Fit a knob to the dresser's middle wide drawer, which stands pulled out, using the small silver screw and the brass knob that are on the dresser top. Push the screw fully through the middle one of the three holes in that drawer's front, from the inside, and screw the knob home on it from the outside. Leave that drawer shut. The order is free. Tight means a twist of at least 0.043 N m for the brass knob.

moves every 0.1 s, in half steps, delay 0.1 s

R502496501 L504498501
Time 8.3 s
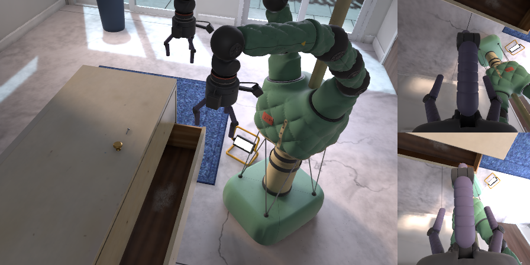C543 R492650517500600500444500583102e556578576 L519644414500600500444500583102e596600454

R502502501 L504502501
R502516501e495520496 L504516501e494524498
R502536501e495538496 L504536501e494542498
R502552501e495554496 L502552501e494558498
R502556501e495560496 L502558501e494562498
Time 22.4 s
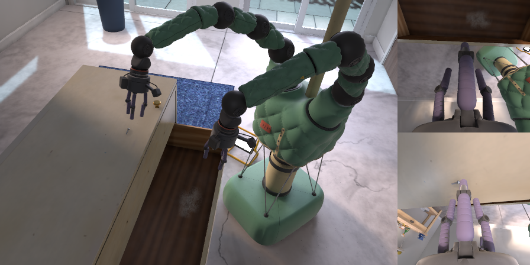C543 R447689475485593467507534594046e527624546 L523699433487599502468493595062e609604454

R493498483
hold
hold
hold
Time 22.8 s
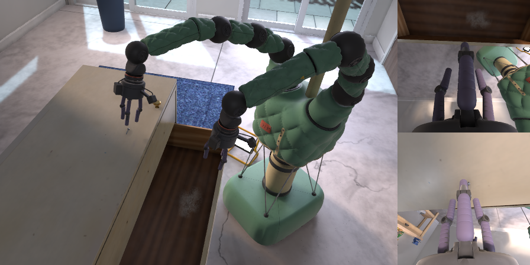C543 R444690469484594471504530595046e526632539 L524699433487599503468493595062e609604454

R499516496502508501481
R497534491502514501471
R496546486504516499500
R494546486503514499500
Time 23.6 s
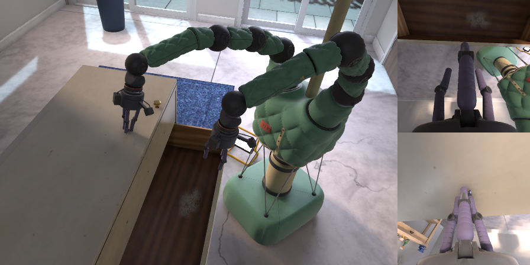C543 R442699466481595474514528595017e525639534 L523699433487599503468493595062e609604454

R502508501500500500483
hold
hold
R502506501
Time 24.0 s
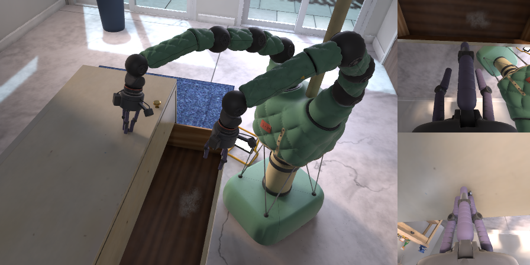C543 R442700466482595474514528595009e524640534 L524699433487599503468493595062e609604454

hold
hold
hold
hold
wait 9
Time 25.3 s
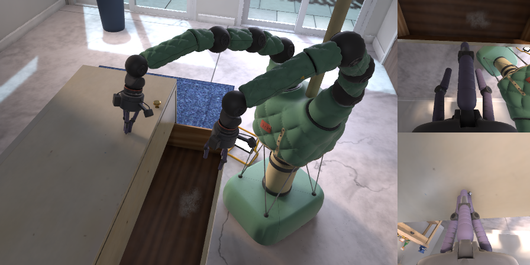C543 R442700466481595474514528595005e524640534 L524699433487599503468493594062e609604454

hold
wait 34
R510500509
R517498520
R528496536
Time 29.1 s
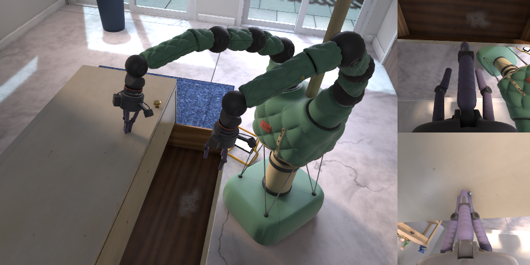C543 R442700466481595474514529595005e525638536 L523699433487599503468493594062e609604454

R536496551
R543496562
R545498564
R541498557
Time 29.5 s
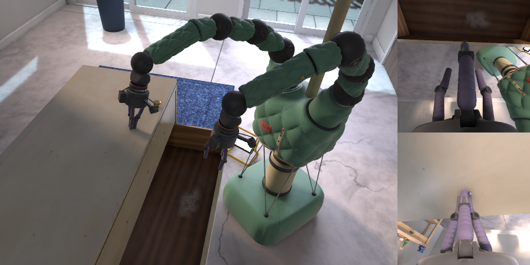C543 R447700473481595474514529595005e527628543 L524699433487599503468493594062e609604454

R534500546500500500511
R522500530
hold
hold
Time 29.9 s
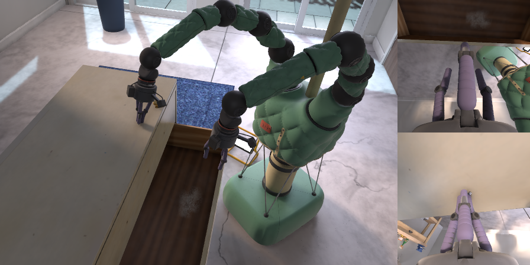C543 R453700481481595474514529595009e530619551 L524699433487599503468493594062e609604454

hold
hold
hold
hold
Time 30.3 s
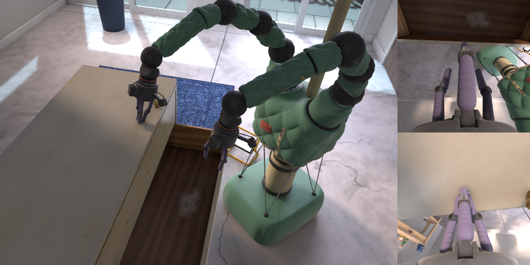C543 R453700481481595474514529595015e530619551 L524699433487599503468493594062e609604454

hold
R501486503502494501507
R501472504504486499512
R500464506508468500500
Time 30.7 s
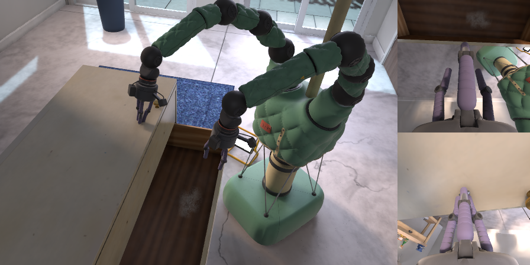C543 R453699481482595474513528595015e530619551 L523699433487599503468493595062e609604454

R500466506513452500517
R501476509516438501500
R501480509519432500505
R503482509521430500500
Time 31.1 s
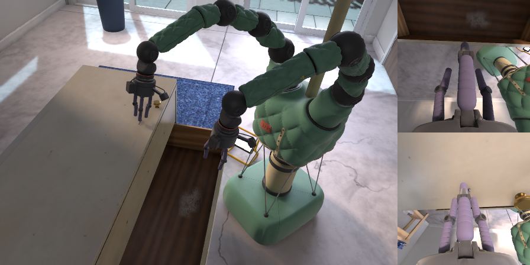C543 R453695483488597477487521597035e529621549 L523699433487599503468493595062e609604454

R503482509521428500505
R505482510520428502500
R503482511518430502504
R503482511518432502500
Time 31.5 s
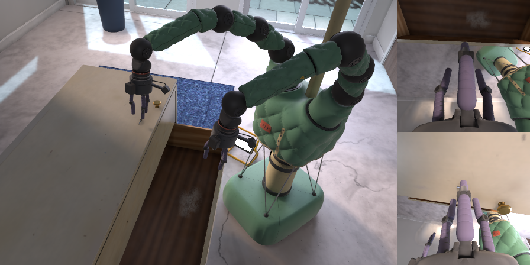C543 R453692484495599485450511586045e527626544 L523699433487599503468493594062e609604454

R503484511517438499500
R504490508513456500500
hold
hold
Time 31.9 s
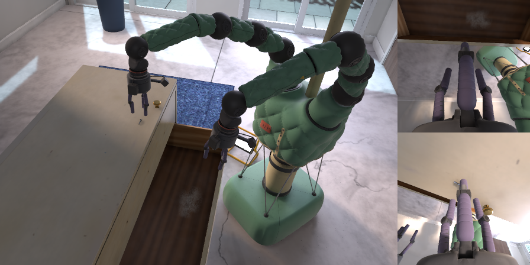C543 R453691485499600492427505568047e526630541 L523699433487599503468493595062e609604454

R504496501
hold
hold
R501516498500502500483
R500532494500504500475
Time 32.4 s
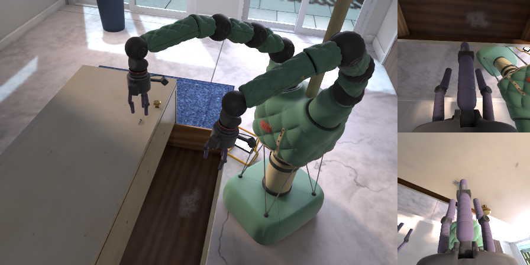C543 R453690485499600493424504565047e526631540 L523699433487599503468493594062e609604454

R500546494500506500500
R500546494
R501538496
R503530497
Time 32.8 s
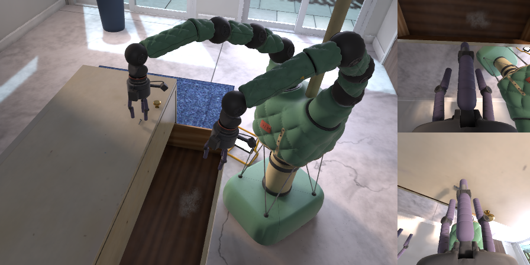C543 R452697484499600493426504567047e525633539 L523699433487599503468493594062e609604454

R503518499
hold
hold
R503506499497500501461
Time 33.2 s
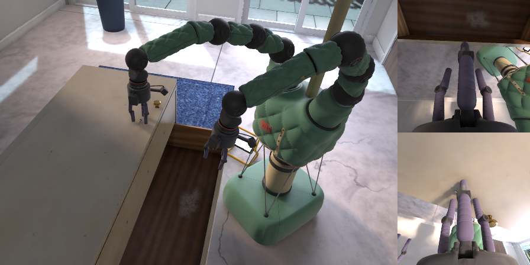C543 R452700484499600494426503568033e524634539 L524699433487599503468493595062e609604454

hold
hold
R504502499500500500500
hold
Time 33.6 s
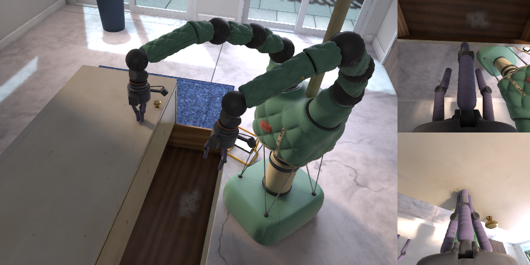C543 R452701484498600493426503568005e524634539 L524699433487599503468493594062e609604454

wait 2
R507474504
R511450512500496500500 L499496504
R527434536500488500500 L485488522502490501500
R546434561498476499500 L469480545504478501500
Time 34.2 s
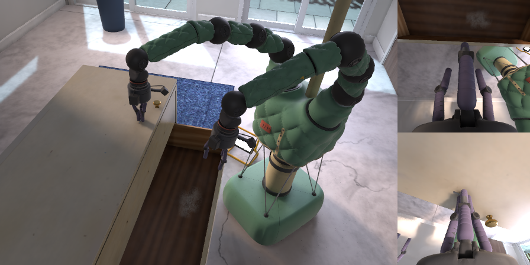C543 R453697484498600493426503567005e526630541 L523699433487599503468493594062e609604455

R567456586499466497500 L448470572506464502500
R582474605499458497500 L431462594506452502500
R593486617499452497500 L417456610508444502500
R599490625499448497500 L410452619508440502500
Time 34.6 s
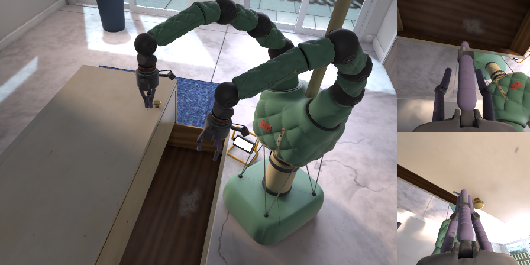C543 R461690495500600492416504555005e531616553 L516696442486599503453491588062e605603458

R602492628499446497500 L409452624508438500500
R602492628499446497500 L409452624510436501500
R602494628499446497500 L406458626510436501500
R603494627499446497500 L406464626510438503500
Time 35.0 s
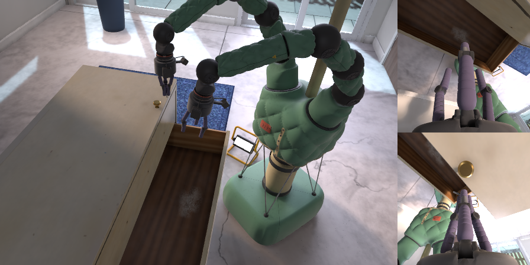C543 R479690518503600491403505524005e546599575 L500688464485599502423487563062e593606471

R603492627499446496500 L406474628510438503500
R602492624499446496500 L406482628508440502500
R591492612501450498500 L406492628508442502500
R578494593501458498500 L406500626508446502497
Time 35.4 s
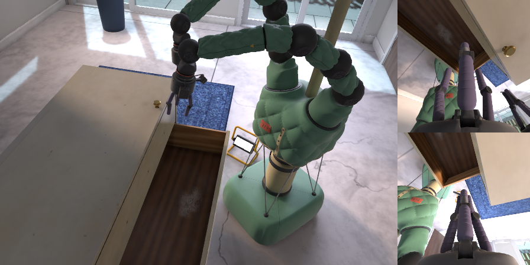C543 R493689536506599491400506498005e556593586 L486684482484599501408484537062e583612481

R553494565501472498500 L417506612508452502500
R530496537501484498500 L429508593508460502500
L453506563505472504500
L477502535
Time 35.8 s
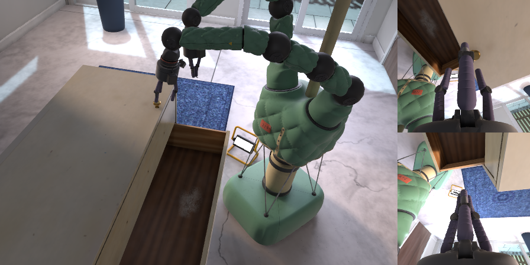C543 R504689548508599492402506479005e566589594 L470685503483599501402483507059e567631497

L494498513501494503500
hold
R503496499 L502496501500500500500
hold
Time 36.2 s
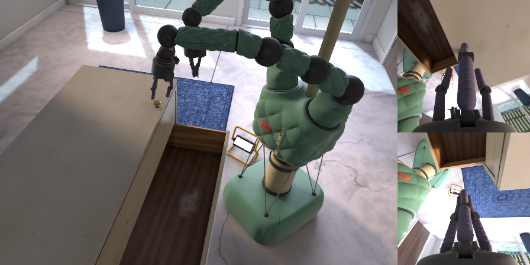C543 R504689549508599493403507479005e566589594 L468685505482598501402482502059e566633499

hold
L504498499
hold
hold
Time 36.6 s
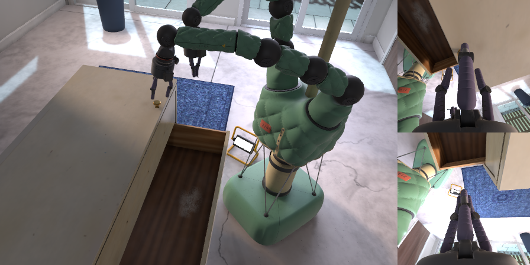C543 R504689549508599493403507479005e566589594 L468685506483598500402483502059e566633499

hold
hold
hold
L507496498
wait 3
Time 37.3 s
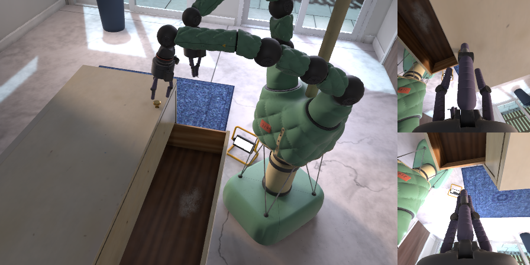C543 R504689549508599493403507479005e566589594 L468685505482598500402482502059e566632499

hold
L502514501500500500495
L499530502500500500492
L497546501
L495550503500500500491
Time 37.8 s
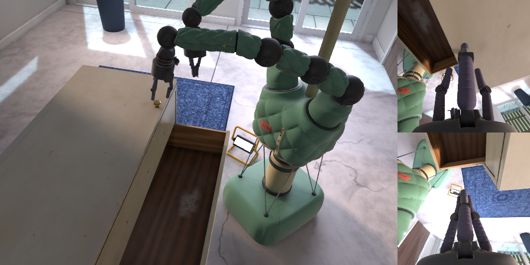C543 R504689549508599493403507479005e566589594 L468688505483599500402483502058e566634499

L496548501
L496542501
L498526499
L501512498
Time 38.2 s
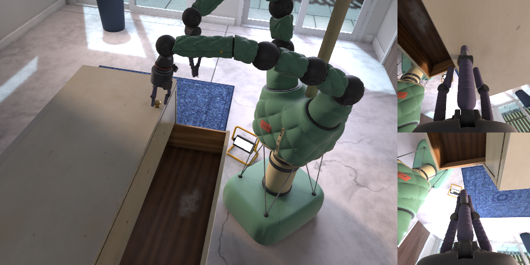C543 R504689549508599493403507479005e566589594 L467696506483599500401483502050e565637499

hold
L504500499499500502460
L504498499499500502460
L504496499499500502460
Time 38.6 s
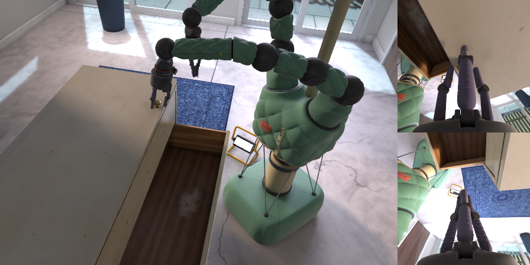C543 R504689549508599493403507479005e566589594 L466698506483598500402483502050e565637499

hold
L504496499500500500460
L504498501500500500463
hold
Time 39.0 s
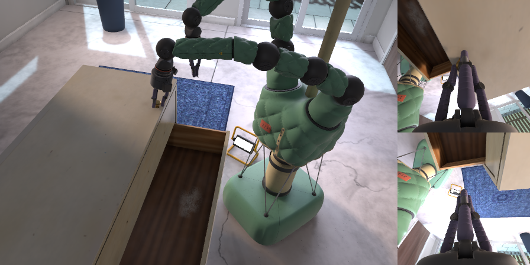C543 R504689549508599493403507479005e566589594 L466697506482598500402482502031e565637499

hold
hold
hold
L511470497
L520444490
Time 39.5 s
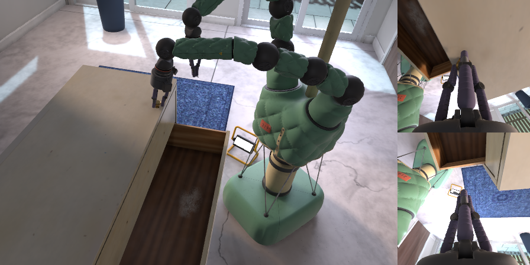C543 R504689549508599493403507479005e566589594 L467697506483598500402483503030e565636499

L540430466
L563438440503500499500
L582462413505496497500
L592482395510492495500
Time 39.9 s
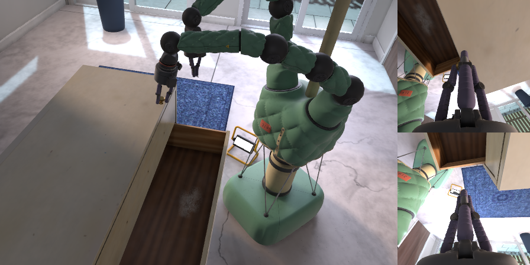C543 R504689549508599493403507479005e566589594 L472688500482598500402482502030e570627495

L598500388515490500500
R504496495 L600512389518490508500
R507498471500492500500 L604522394521490519500
R511498438500484500500 L606532401521488526500
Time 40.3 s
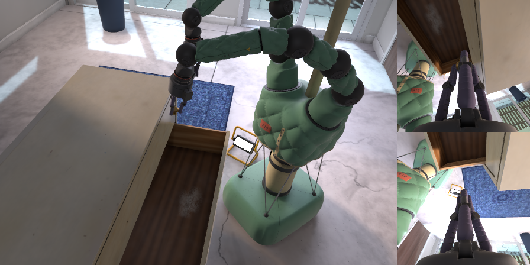C543 R504689548509599493403507478005e566589594 L489689480479597509402479495030e588610476

R515502398500472500500 L608546408518484529500
R518504367499466502500 L606560416516482530500
R520506349499460502500 L606572424512478529500
R523506340499460502500 L605578432508474528500
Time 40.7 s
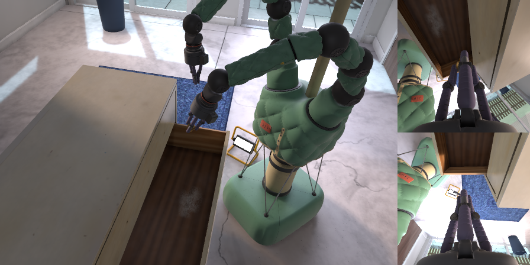C543 R506690529509599495408507462005e559591585 L506699466462591516408465483030e606602464

R524506338497458501500 L606582437502472526500
R524510338497458501500 L606586437497468522500
R523524340497460501500 L606586437493466521500
R521542345497464501500 L605588439492464518500
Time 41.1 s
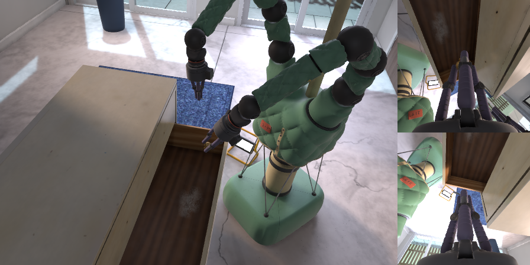C543 R509692503510599497419506442005e552595568 L522713455448585508418453468030e618602458

R520568355497472501500 L603588438492464518500e538526466
R516590369497478501500 L603592438492462518500e525538460
R513612385497486501500 L598596436499462523500e516552442
R511626399497490501500 L593604439509460526500e511572430
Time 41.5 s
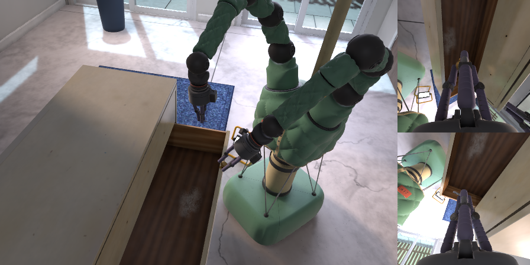C543 R511702483510599498428506431005e548602553 L536726447440580496429444456030e623605454

R508634406497494501500 L579612449525458535500e503600409
R507638410497494501500 L566618458539458544500
R507638412 L550626467552460554500
R508638414497496501500 L537628474562462562500
